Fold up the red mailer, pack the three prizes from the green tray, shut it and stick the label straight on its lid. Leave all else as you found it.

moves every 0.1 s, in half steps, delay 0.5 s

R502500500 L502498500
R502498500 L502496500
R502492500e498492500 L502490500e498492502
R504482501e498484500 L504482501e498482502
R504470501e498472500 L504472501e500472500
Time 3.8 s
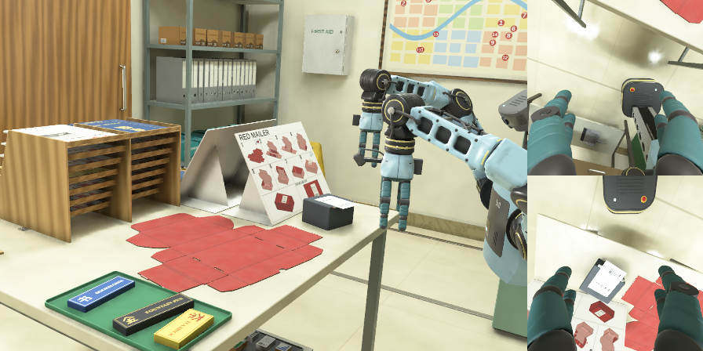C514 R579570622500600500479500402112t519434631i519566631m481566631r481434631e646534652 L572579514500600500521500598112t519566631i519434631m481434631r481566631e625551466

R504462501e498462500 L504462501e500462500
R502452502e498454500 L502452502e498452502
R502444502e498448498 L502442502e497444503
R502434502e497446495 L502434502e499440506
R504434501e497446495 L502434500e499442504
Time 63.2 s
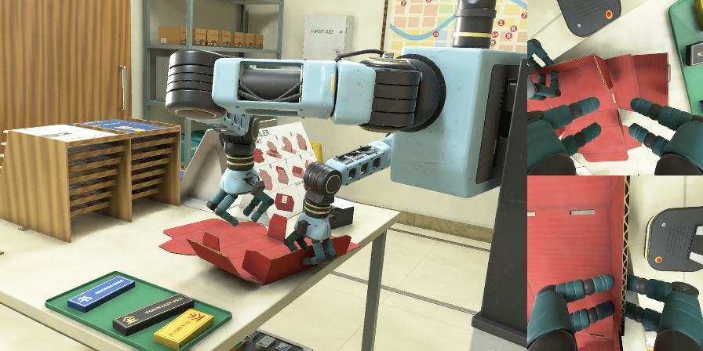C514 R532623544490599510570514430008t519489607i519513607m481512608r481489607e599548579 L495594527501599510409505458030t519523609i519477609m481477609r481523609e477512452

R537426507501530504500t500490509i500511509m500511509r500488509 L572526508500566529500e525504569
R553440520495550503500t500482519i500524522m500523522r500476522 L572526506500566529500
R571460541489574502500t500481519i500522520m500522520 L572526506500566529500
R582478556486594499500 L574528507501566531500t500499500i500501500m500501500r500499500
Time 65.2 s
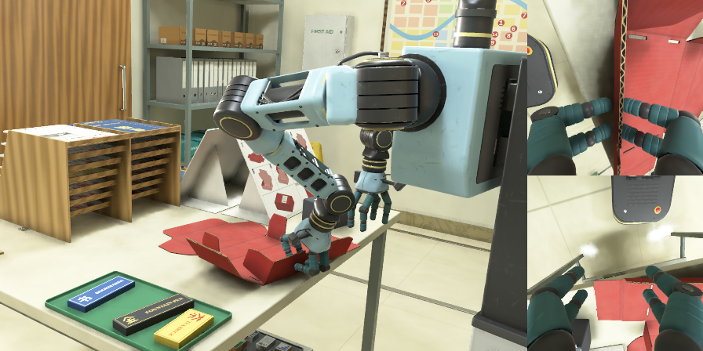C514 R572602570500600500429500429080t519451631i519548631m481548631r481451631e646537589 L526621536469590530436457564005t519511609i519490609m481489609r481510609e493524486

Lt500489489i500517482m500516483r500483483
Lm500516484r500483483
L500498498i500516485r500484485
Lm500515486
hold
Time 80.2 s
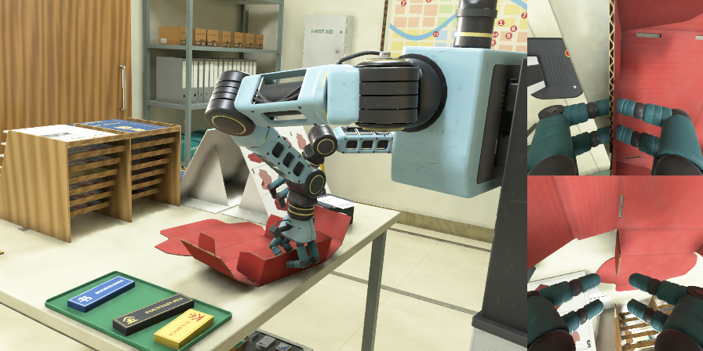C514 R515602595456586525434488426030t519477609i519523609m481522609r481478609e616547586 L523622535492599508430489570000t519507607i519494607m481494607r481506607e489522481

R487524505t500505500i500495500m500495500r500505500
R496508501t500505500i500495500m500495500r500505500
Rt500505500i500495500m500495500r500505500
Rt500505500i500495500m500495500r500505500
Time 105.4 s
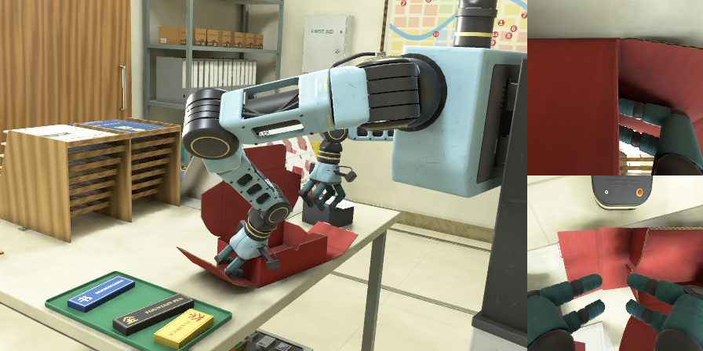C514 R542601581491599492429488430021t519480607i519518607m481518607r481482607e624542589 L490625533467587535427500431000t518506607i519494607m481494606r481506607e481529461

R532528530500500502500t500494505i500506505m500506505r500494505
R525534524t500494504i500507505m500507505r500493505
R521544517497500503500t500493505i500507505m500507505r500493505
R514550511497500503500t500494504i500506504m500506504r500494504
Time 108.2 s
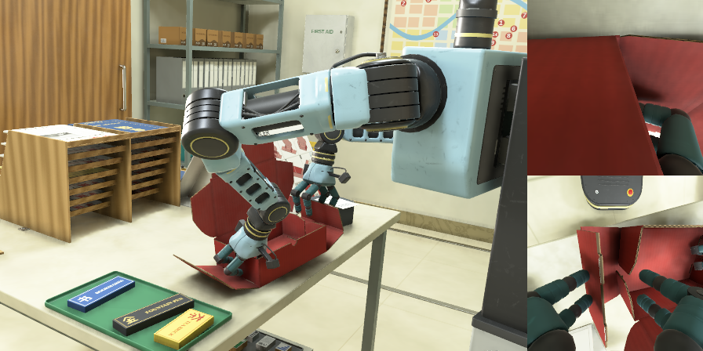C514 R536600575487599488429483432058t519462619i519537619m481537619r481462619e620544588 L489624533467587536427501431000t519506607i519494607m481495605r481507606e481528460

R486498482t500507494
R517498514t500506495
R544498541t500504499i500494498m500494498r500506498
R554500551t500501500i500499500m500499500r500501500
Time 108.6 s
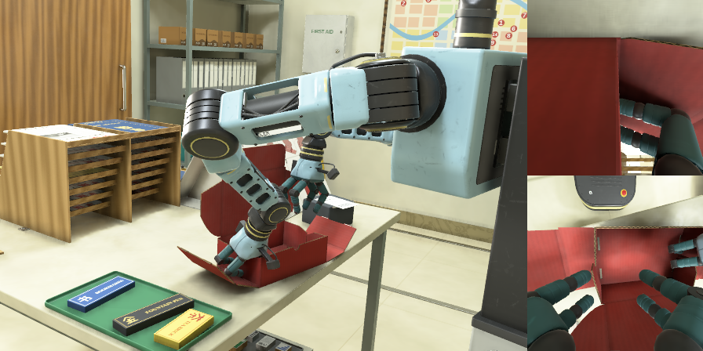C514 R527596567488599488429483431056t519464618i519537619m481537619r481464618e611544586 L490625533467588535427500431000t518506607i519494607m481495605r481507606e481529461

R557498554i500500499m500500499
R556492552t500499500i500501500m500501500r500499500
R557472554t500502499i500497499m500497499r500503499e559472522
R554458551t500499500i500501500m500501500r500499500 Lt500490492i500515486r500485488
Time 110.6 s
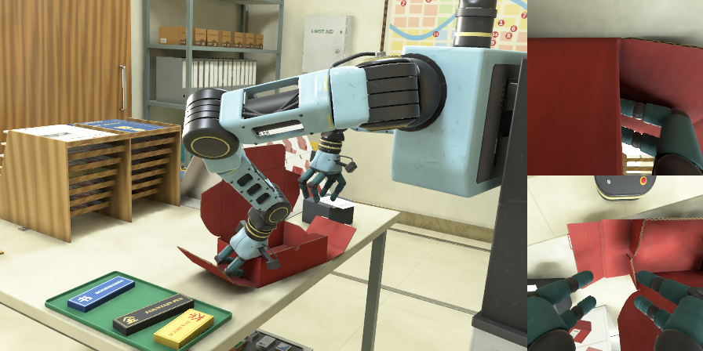C514 R541594584488599505428495431053t519465618i519535617m481535618r481465617e623539591 L490625533467588535427500431000t518506607i519494607m481495605r481507606e481529461

R501546515521502499500t500495505i500505505m500505505r500495505
R500556508515502499500
R500558502t500495501i500505501m500504501r500495501
R499558496t500497500
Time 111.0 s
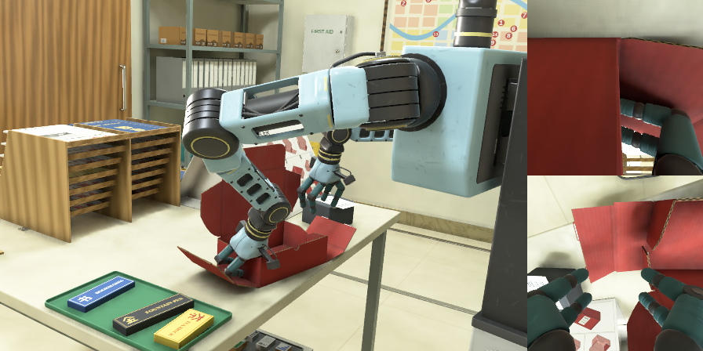C514 R541599588490597524426509433066t519459626i519541626m481541626r481459626e622541590 L490625533467588535427500431000t518506607i519494607m481495605r481507606e481529461

R491546484
R478528470m500501500
R470514460
R468506450t500505501
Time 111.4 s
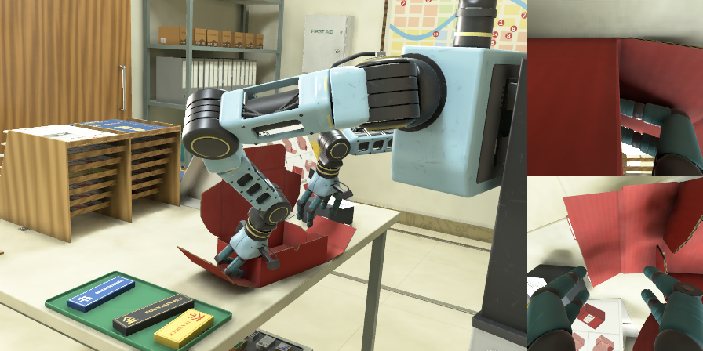C514 R542608591492594533425516436077t519453631i519547631m481547631r481453631e620544588 L490625533467588535427500431000t518506607i519494607m481495605r481507606e481529461

R467502447i500496500m500495500r500505500
R467502447t501512502i500490500m500490500r500511500
R463498457t500502500i500501500m500502500r500499500
R458498468i500503500r500496500 L501510496
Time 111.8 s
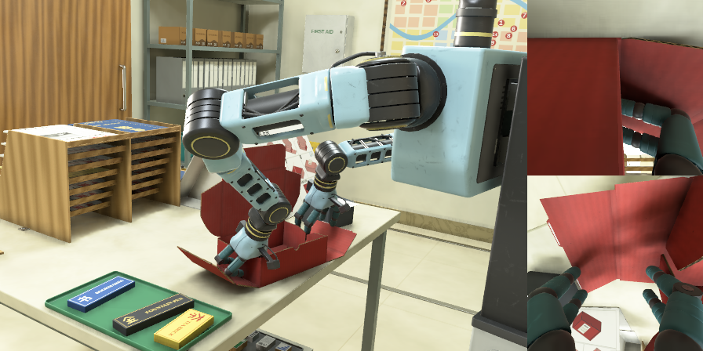C514 R540613589492594534425517436088t518444630i519549631m481548631r481451631e618546586 L490625534467588535427500431000t518506607i519494607m481495605r481507606e481529461

R452498485t500498500m500509500
R451500497
R469488501m500505500
R501464496m500504499e499484512
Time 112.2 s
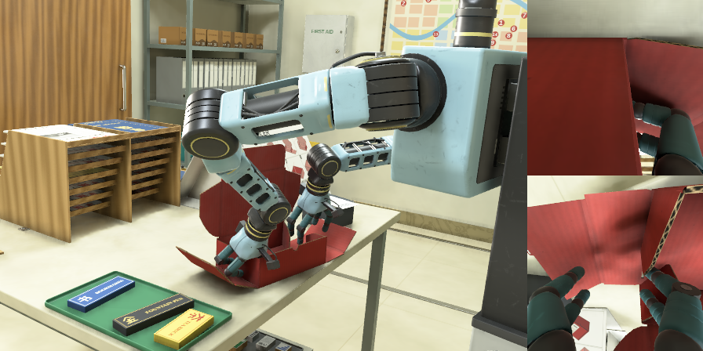C514 R534614580492594534425517436074t518453631i519544631m481542631r481457631e612549584 L490625533467588535427500431000t518506607i519494607m481495606r481507606e481529461

R527446492492498498500t500504500i500496499m500495498r500505499
R535442492482498496500m500490492
R532446493469498491500t500504499i500495497m500493497r500505497
R526452494461498489500t500504495i500495493m500495494r500505493
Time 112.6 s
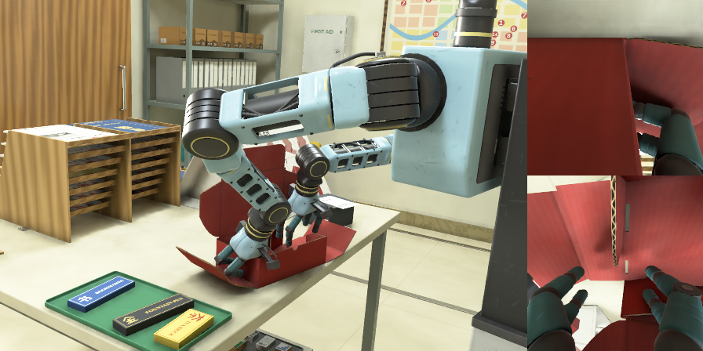C514 R526614578492594534425517436080t518451631i519548631m481549631r481452631e603550580 L490625533467588535427500431000t518506607i519494607m481495606r481507606e481529461

R526452496455496490500t500513484i500484482m500485485r500515482 Lt500490493m500515487r500485489
R528450502454496494500t500515483r500514484
R536444512456496502500t500510490i500493493m500494494r500507493
R548438525460498515500t500503498i500494497m500493497r500506497
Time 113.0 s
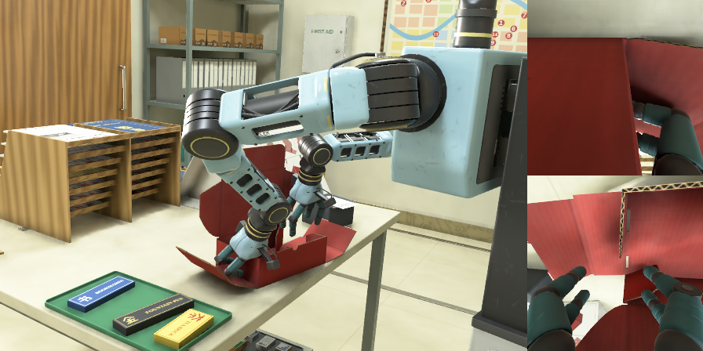C514 R531605577493596526426513434072t518455631i519544630m481542627r481456630e607546584 L490625533467588535427500431000t518506607i519494607m481495606r481507606e481529461

R545444527469498520500t500502497i500498497m500498497r500502497
R532462520t500505497i500492496m500491496r500508496
Rt500511494i500485492m500485492r500515492
R504494501498500502500t500501499i500498499m500498499r500502499
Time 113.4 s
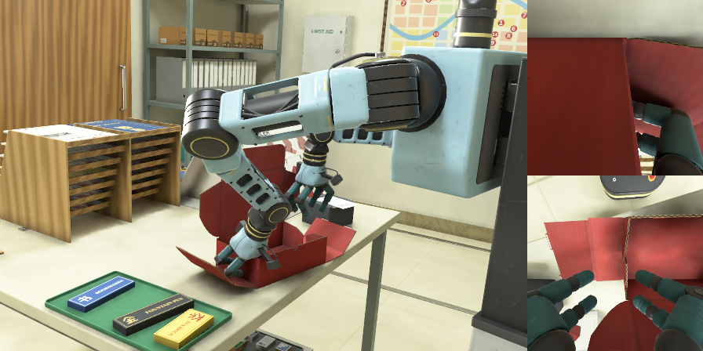C514 R534598576496600505428501431044t519469616i519530616m481530615r481470615e611544586 L490625533467588535427500431000t518506607i519494607m481495606r481507606e481529461

Rt500497500i500505500m500506500r500495500
R500500498i500509502m500509502r500491502
Rm500506501
hold
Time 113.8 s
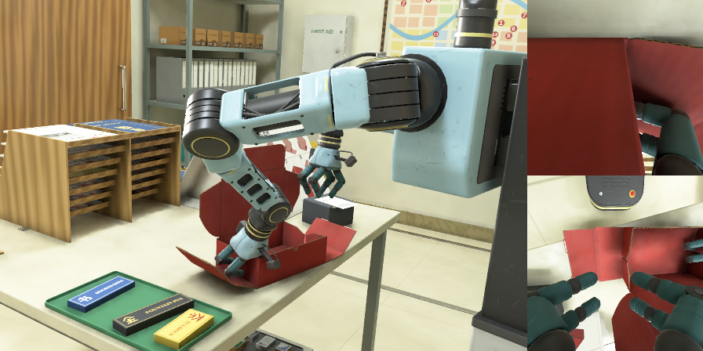C514 R541590580487599489429483431030t519476612i519522611m481521611r481478611e624541590 L490625533467588535427500431000t518506607i519494607m481495606r481507606e481529461

R509510506t500499501i500502501m500502501r500498501
R528534523500500498500
R546558539503502497500t500498502i500502502m500502502r500498502
R556574550t500498501i500501501r500499501
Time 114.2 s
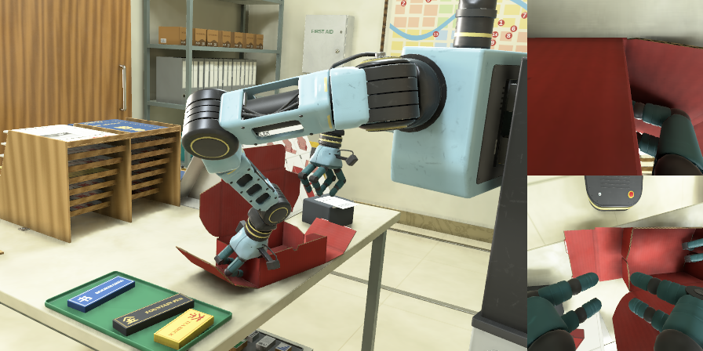C514 R541590579487598488429483432037t519473612i519526612m481526611r481473612e624541590 L490625533467588535427500431000t518506607i519494607m481495606r481507606e481529461

R553576547t500495504i500505504m500505504r500496504
R543574537t500496503i500504503r500496503
R531570526t500494505i500507505m500507505r500493505
R519566515500500502500
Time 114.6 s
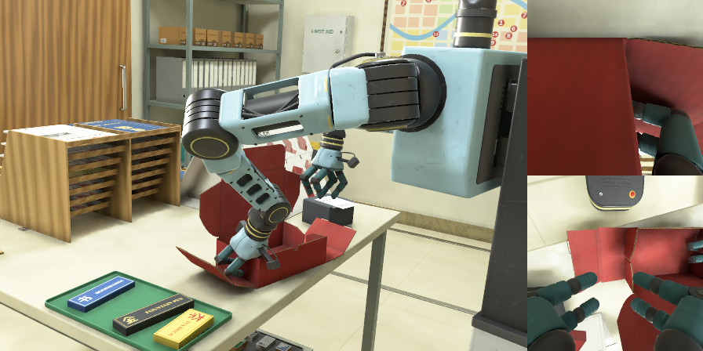C514 R544594582488599489429483432040t519472613i519528613m481528612r481472613e627542590 L490625533467588535427500431000t518506607i519494607m481495606r481507606e481529461

R510564509
R505562503t500499500m500501501
R502560500500500502500
R500560498
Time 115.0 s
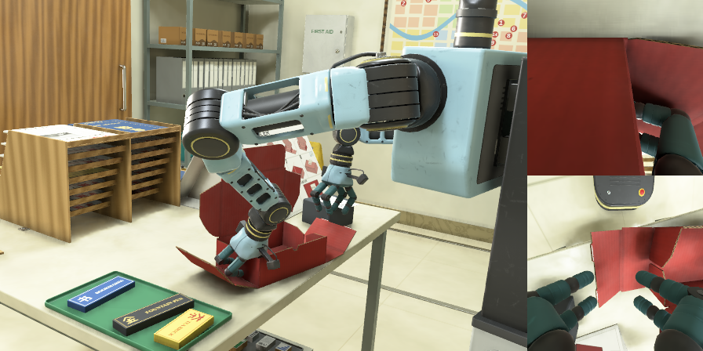C514 R552607589489599489428484432050t519467617i519533616m481533616r481467616e634543589 L490625533467588535427500431000t518506607i519494607m481495606r481507606e481529461

R492552492
R477534476
R465510465
R460486460e469502499
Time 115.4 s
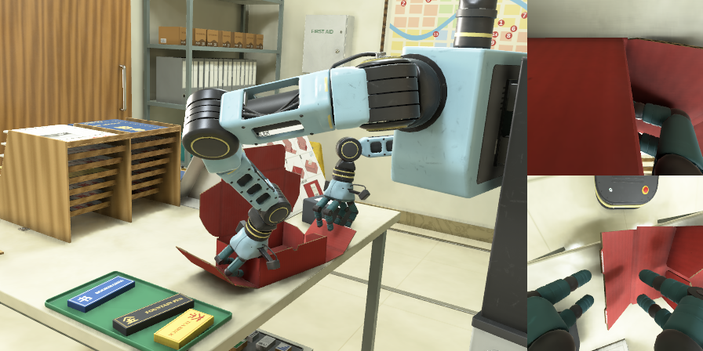C514 R553616591488599488429483432056t519464619i519537619m481536619r481464619e634546587 L490625533467588535427500431000t518506607i519494607m481495606r481507606e481529461

R465468465
R473452473
R479442477
R479438477
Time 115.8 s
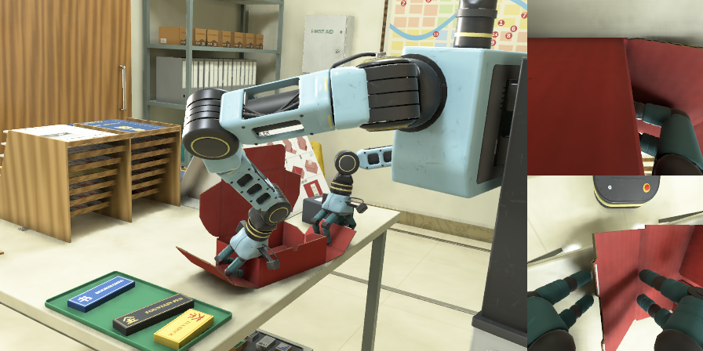C514 R551624588487598488429483432057t519464619i519537619m481536619r481463619e631550585 L490625533467588535427500431000t518506607i519494607m481495606r481507606e481529461

R477438476
R471440473
R468444470
R464448467
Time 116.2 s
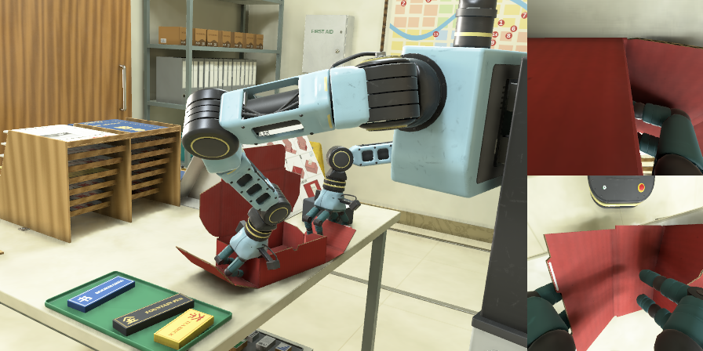C514 R546618583487599489428483432057t519464619i519537619m481536619r481463619e628549586 L490625533467588535427500431000t518506607i519494607m481495606r481507606e481529461

R463452463
R460458460
R456464457
R453470454
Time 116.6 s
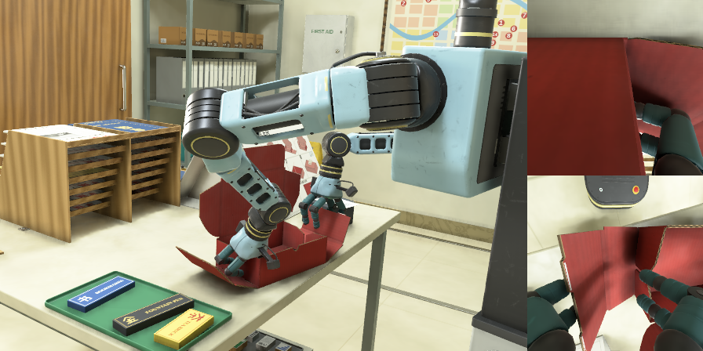C514 R541608579487598489429483432057t519463619i519537619m481536619r481463619e625547587 L490625533467588535427500431000t518506607i519494607m481494606r481507606e481529461

R452476452
R452484452 Lm500515486r500485490
R450490452
R450496452
